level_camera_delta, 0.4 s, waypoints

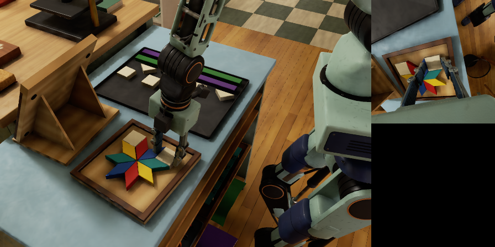R -44 641 560, -13 99 8, 82 15 -55, 50. Base. Camera 689, 0 70 72, 100 0 0

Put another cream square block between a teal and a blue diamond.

R498477514
